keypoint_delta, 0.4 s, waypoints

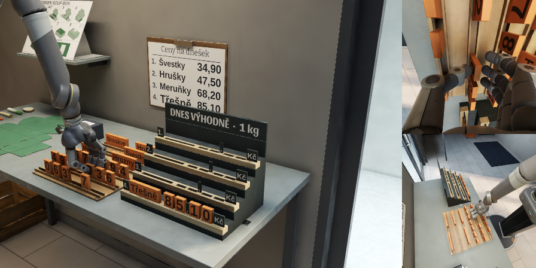R -408 604 1309, 13 98 12, 57 -18 80, 19, tips 0 -7 173, 30 39 178, 0 36 178, -30 37 178. Camera 1517, 0 34 94, 100 0 0

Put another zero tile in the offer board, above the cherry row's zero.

R500500500505498509494501493t500506496i500500501m500497500r500500500
